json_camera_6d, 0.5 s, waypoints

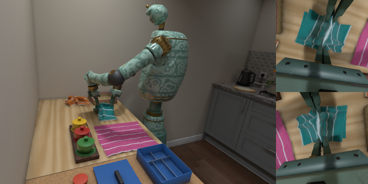R -200 88 1241, -33 93 15, -44 -30 85, 9. L -292 90 1199, 13 91 40, 45 31 -84, 2. Base. Camera 537, 10 -95 -28
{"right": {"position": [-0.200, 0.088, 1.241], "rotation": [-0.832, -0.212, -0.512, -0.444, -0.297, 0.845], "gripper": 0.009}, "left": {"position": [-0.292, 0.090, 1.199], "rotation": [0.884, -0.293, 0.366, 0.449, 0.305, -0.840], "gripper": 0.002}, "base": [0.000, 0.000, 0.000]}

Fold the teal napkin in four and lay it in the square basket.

{"right": {"position": [-0.196, 0.050, 1.230], "rotation": [-0.830, -0.212, -0.515, -0.446, -0.300, 0.843], "gripper": 0.005}, "left": {"position": [-0.288, 0.052, 1.188], "rotation": [0.885, -0.295, 0.361, 0.445, 0.299, -0.844], "gripper": 0.000}, "base": [0.000, 0.000, 0.000]}
